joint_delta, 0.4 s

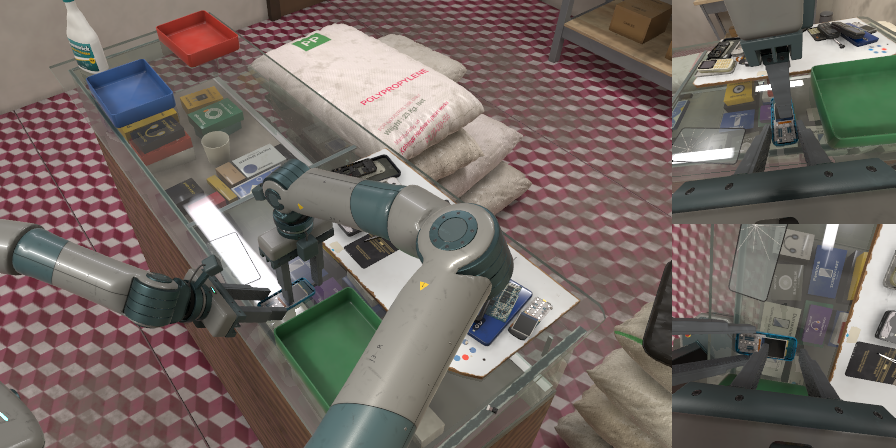R joints 110 28 -115 96 -73 73 14, 630 -147 22, 0 0 -100, 73 -69 0, 56. L joints 90 22 -99 124 -142 61 74, 585 -94 17, 54 -52 -66, -69 -72 0, 46. Torso joints 681. Camera -62 -363 934, 68 14 -72, 17 -99 -4

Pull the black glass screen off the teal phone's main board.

R506489506517503500527500 L498496497494503500498490
